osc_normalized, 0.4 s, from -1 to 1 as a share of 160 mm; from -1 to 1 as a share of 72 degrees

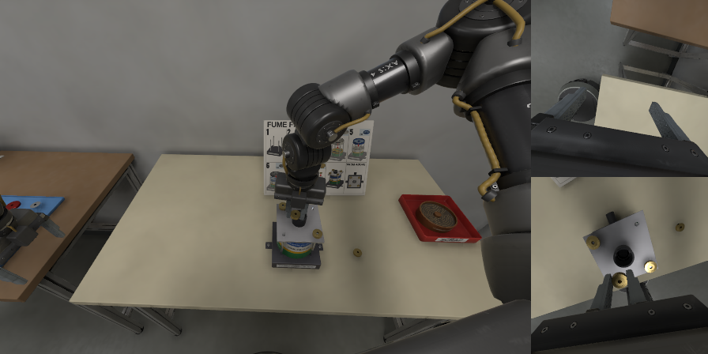R 434 -176 1066, 0 0 -100, -41 -91 0, 24. L 501 469 1012, 0 0 -100, 96 -28 0, 110. Base. Camera 130 -20 1520, 70 -17 -69, -24 -97 0

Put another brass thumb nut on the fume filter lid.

[-0.073, 0.152, -0.138, 0.000, -0.001, 0.218, 0.72, 0.000, 0.000, 0.000, 0.000, 0.000, 0.000, -1.00, 0.000, 0.000, 0.000]
